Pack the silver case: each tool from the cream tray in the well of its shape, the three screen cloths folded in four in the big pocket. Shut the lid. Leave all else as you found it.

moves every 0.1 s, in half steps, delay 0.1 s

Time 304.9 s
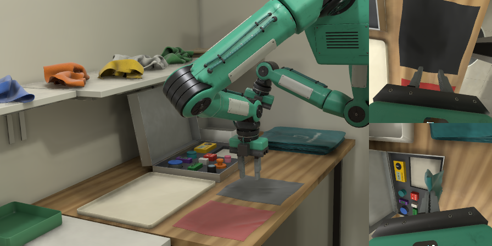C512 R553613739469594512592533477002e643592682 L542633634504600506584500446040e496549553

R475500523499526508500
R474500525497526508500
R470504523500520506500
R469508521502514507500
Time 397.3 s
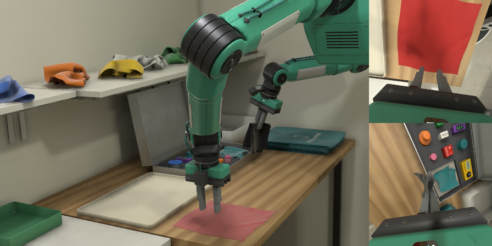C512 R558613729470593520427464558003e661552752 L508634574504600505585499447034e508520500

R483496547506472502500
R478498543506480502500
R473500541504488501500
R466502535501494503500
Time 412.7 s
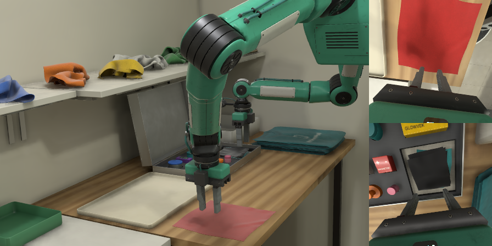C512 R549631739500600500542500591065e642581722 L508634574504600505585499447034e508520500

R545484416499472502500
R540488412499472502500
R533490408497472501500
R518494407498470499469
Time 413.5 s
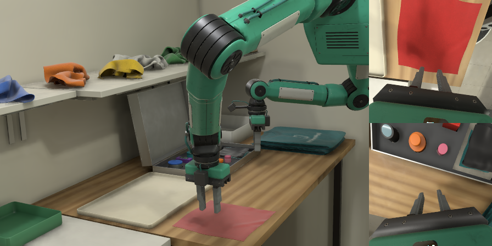C512 R555629703498600500502500600034e649583716 L508634574504600505585499447034e508520500

R473504403497468501500
R475504404499470502500
R475504404499468504500
R474504406499468504500
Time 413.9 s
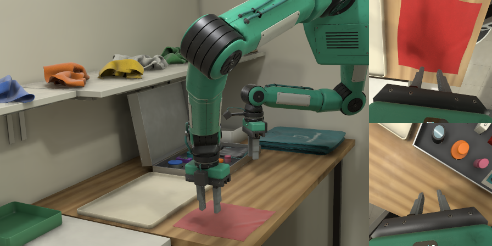C512 R548630679497600498475501597034e638587708 L508634574504600506585499447034e508520500

R475506404499468502500
R473504403497468501500
R473504403497468501500
R475504404499470502500
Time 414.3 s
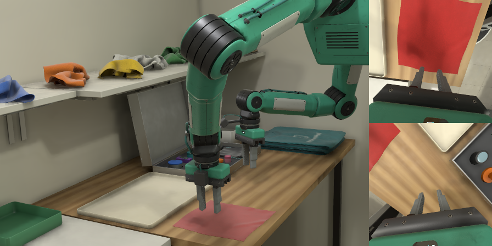C512 R543632661497600497455501590034e630588702 L508634574504600506585499447034e508520500

R475504404499470504500
R475502404499468504500
R475502404499468502500
R475504404497468501500
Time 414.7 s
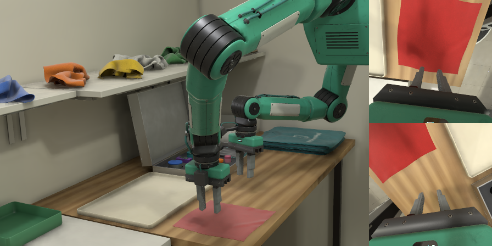C512 R537633640496600496436500577034e619588693 L508634574504600505585499447034e508520500

R474504406497468501500
R476502411499470502500
R479502416499474504500
R483502435499480504500
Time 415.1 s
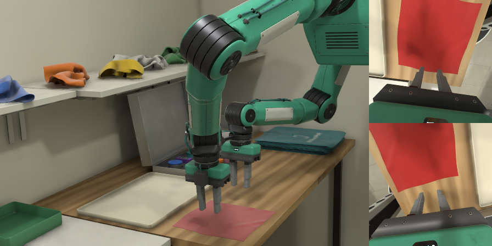C512 R531634620497600495420500560034e607586682 L508634574504600506585499447034e508520500

R492500463499488502500e470488483
R497498484500494500500e478490501
hold
hold
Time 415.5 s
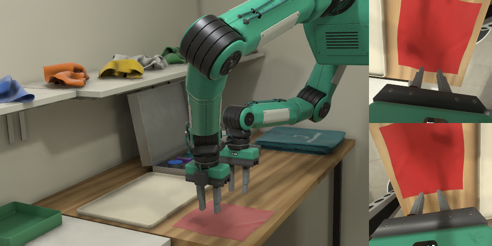C512 R528634612496600495415500553034e600584677 L508634574504600505585499447034e508520500

hold
hold
R502502501 L502502501
R502506501 L502508501
R502518501 L503520499
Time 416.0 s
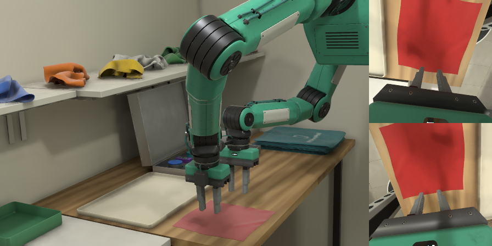C512 R528635612497600495415500553034e600584677 L508635574504600505585499447034e508520500

R502530501 L501532498
R502536501 L501538498
R502536501 L501538498
R502530501497500501500e497498501 L501532498
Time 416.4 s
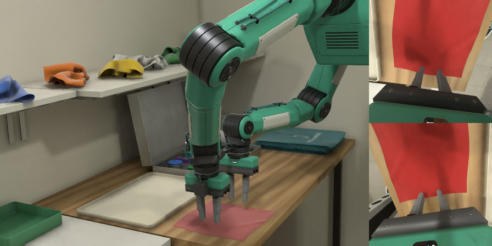C512 R528642612497600495415500553034e601584676 L507642574504600505585499447034e507523502

R504522501e491496507 L500524500
R503512503e486494510 L502512501
R502504501e484494509 L504504501
L503500499
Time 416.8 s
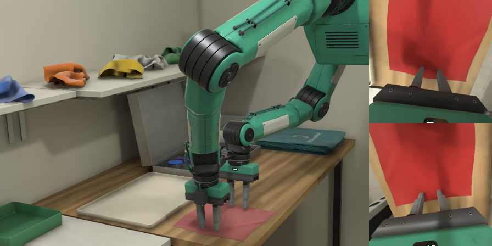C512 R528646612496600494415500553034e600584678 L507647573504600506585499447034e507527504

hold
hold
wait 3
L503498503
hold
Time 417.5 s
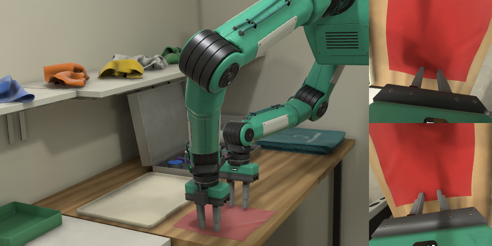C512 R528646612496600494415500553034e599583679 L507647573504600505585499447034e507527504

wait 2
R502500501
R502502501 L502500501
R503504499 L502502501
R503504499 L504502501
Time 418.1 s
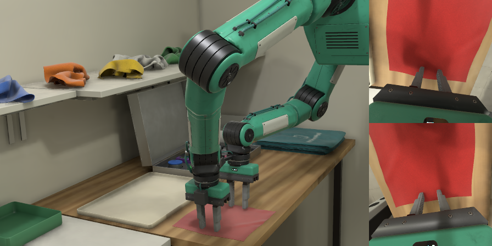C512 R528647612496600494415500553034e599583679 L507647574504600506585499447034e507527505

R502504501 L504502501
R502504501 L502504501
R502506501500500500495 L502504501500500500495
hold
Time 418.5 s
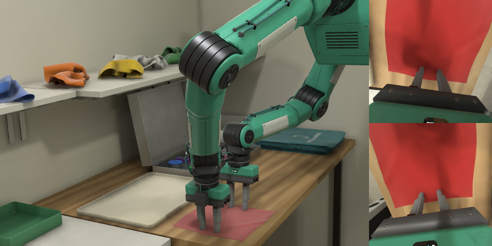C512 R528647612496600494415500553034e599583678 L507648574504600506585499447034e507528505

R502504501 L502504501
hold
R504504501500500500495 L502502501500500500495
hold
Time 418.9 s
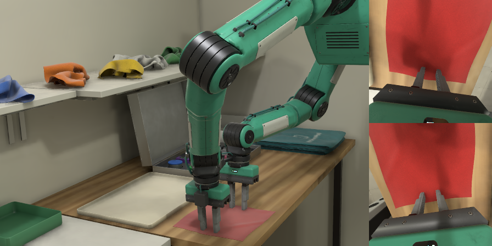C512 R528647612496600494415500553024e599583678 L507648574504600505585499447024e507528505

hold
hold
R504504501498500499495 L502502501500500500495
hold
hold
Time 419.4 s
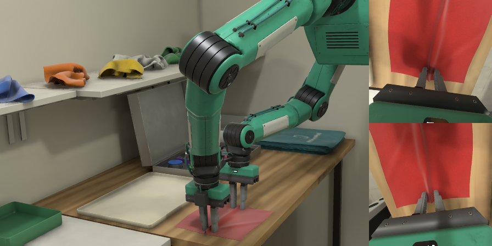C512 R528647612496600494415500553019e599583678 L507648574504600505585499447019e507528505

R504504501501500498500
hold
L502504501
hold
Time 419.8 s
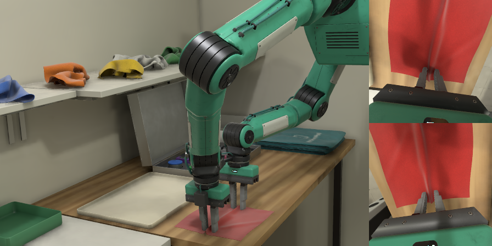C512 R528647612496600494415500553019e598583678 L507648574504600505585499447019e507528505

L502502501
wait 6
R504506501 L502504501
hold
R504504501 L502502501
hold
R504504501500500500495 L502502501502500501495
hold
L502504501
hold
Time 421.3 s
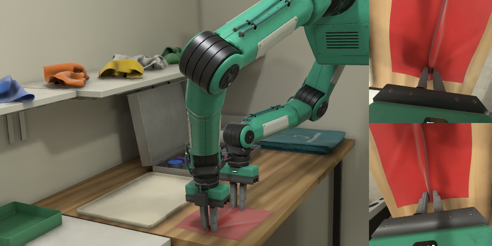C512 R528647612496600495415499553014e599583678 L507648574504600506585500447014e507528505

L502502501
R502506501
hold
R504504501
hold
L502504501
hold
L502502501
hold
R503506503
hold
R504504501
hold
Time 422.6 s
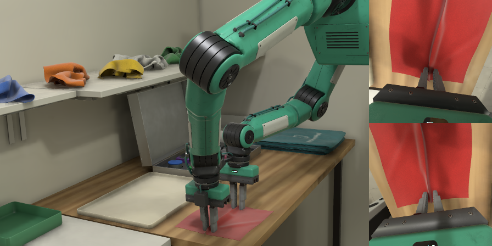C512 R528647612496600495415500553014e598583678 L507648574504600506585500447014e507528505

L502504501
hold
L503502499
hold
R503506503
hold
R503504503 L502504501
hold
hold
R504506501 L502502501
hold
hold
R503504503
hold
L502504501
hold
R504506501 L502502501
hold
hold
R503504503
L502504501
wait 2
R504506501 L502502501
hold
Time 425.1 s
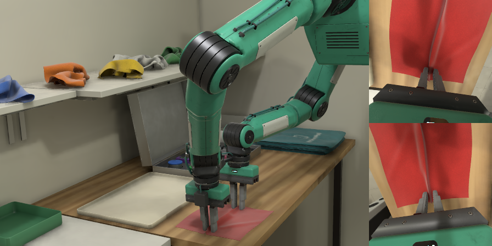C512 R528647612496600494415500553014e598583678 L507648574504600506585499447014e507528505

hold
R503504503
L502504501
hold
L502502501
hold
R504506501
hold
R503504503498500499493 L502504501500500500493
R503504503498500499493 L502504501500500500493
hold
R504506501500500500495 L503502499
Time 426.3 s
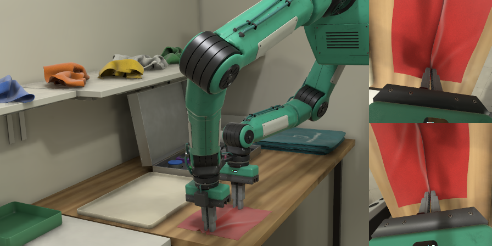C512 R528647612496600494415500553005e599583678 L507648574504600506585499447005e507528505

L503502499500500500495
hold
R504504501 L502504501
hold
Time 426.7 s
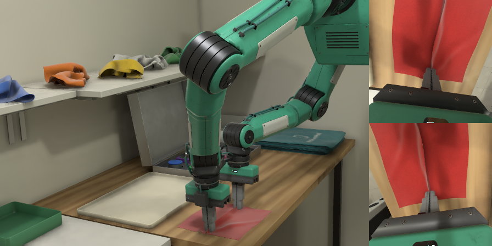C512 R528647612496600494415500553002e599583678 L507648574504600506585499447002e507528505

hold
L502502501
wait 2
R504502501 L502498501499500502500
R504496501 L502494501
R502486501501500498500 L502484501
R502474501 L504472501
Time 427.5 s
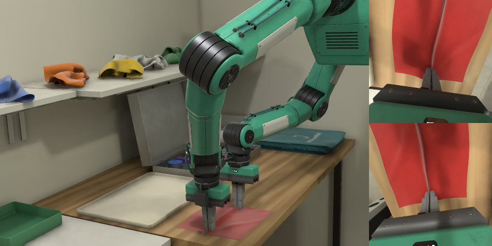C512 R528647612496600494415500553002e599583678 L507648574504600505585500447002e507528505

R502466501 L504464501
R504462501 L506462500
R504458499 L506458500
R506456500 L506456500
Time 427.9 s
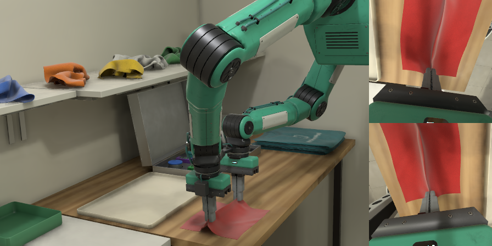C512 R528640612497600494415500553002e598583679 L508640574504600505585500447002e508524502

R507454498 L509454499
R509454499 L511454498
R511454500 L513454500
R515456505 L514456503
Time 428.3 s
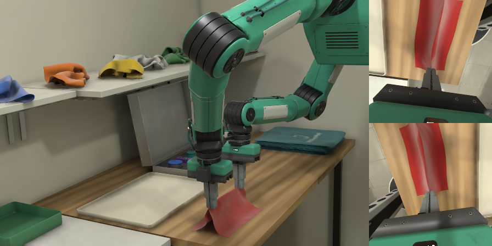C512 R530630611497600494415501553002e598583680 L509630573504600505585500447002e509519498

R521460512 L521460512
R529462521 L529462521
R534468529 L535466527
R537470534 L539470533
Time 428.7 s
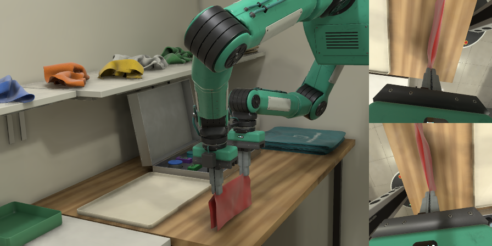C512 R535621615497600494415500553002e600583685 L515621577504600505585500447002e510516496

R541478540 L542478543502500501500
R545486548 L545486548
R549494553 L547492553e477536541
R550498556 L550496556
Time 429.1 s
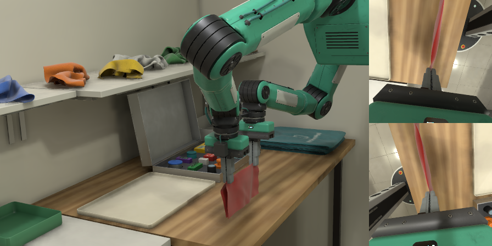C512 R544617625497600494415500553002e608585694 L524618587504600506585500447002e507522502

R548498555 L550498558
R548498557 L550498556
R550498558 L550498556
R550498556 L548498555
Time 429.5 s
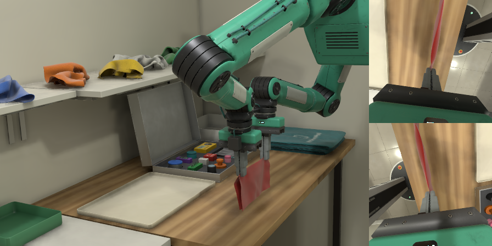C512 R553617636497600494415500553002e616585703 L533618598503600506585500447002e504530510

R550498556 L550498558
R548498555 L550498558
R545500552 L546498555e490544569
R541500546 L541500546
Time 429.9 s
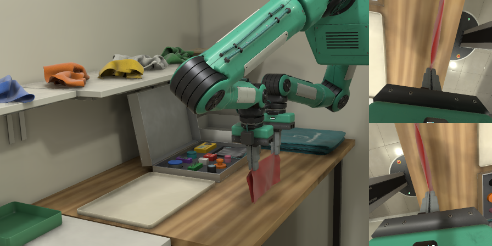C512 R563617648497600494415500553002e627583714 L543618610504600506585500447002e501541524

R526500528 L524500528
R509500510
hold
hold
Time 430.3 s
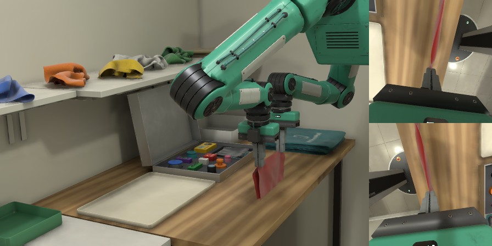C512 R567617653497600494415501553002e634581720 L547618615503600506585500447002e501546532

hold
L504498501498500499500
R504498501
R511500510 L511500512
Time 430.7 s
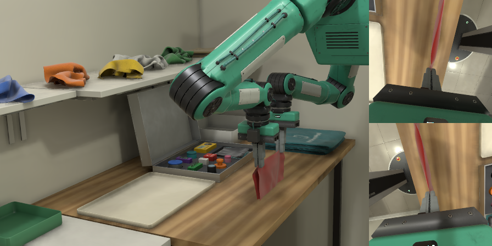C512 R567617653497600494415501553002e634581720 L547618615504600505585500447002e501546532

R523504525499500497500 L523504525499500497500
R530506534497500497500 L530506534
R532506537497500497500 L532506537499500497500
R527508531499500497500 L528506529499500497500
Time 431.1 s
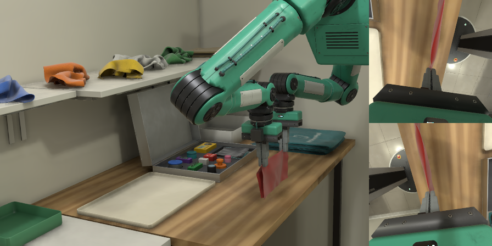C512 R572618659499600493415503553002e640579725 L552619621506600504585498447002e501552540

R520510520498500495500 L520510520497500497500
R511512510498500495500 L511514510498500495500
R502516505496500494500 L502516505496500492500
R497518503494500492500 L496516505496500492500
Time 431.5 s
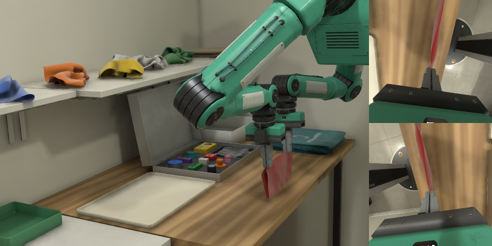C512 R575621662502600491415506553002e643577728 L555622624509600502585494447002e502554544

R489522507494500492500 L488520509494500492500
R481522510493500489500 L481522510493500489500
R478524515493500489500 L476524513492500487500
R473524516491500488500 L475524517492500487500
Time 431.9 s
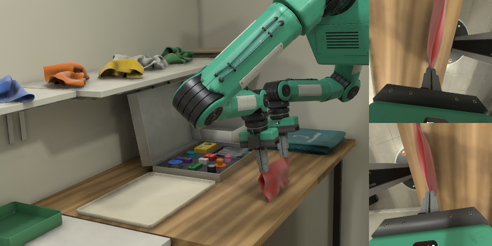C512 R571626665510598486416516552002e640577728 L551627627517598497584484448002e501554547

R475526517491500488500 L472524518494500487500
R474524518492500487500 L472524518493500489500
R472524518492500487500 L473524516491500488500
R473524516493500489500 L475524517491500488500
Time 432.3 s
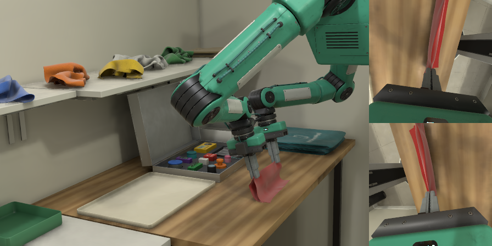C512 R566631668519596480418527551002e636577727 L545632630525596492582474449002e501554550

R472524518493500489500 L472524518493500489500
R472524518493500489500 L472522518493500489500
R472524518493500489500 L472522518493500489500
R472522518494500492500 L472522518493500489500
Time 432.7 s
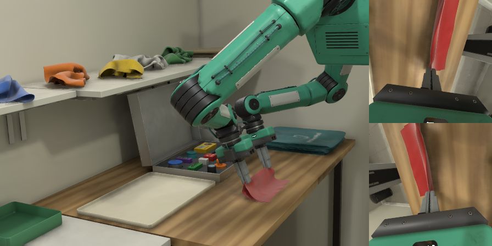C512 R559637672527593475421536549002e629577726 L539637634534593487579464450002e500555555

R473522516494500492500 L471522517493500489500
R473522516495502490500 L473522516494500492500
R476520515495500490500 L476520515494500492500
R483514511496500494500 L483514511496500494500
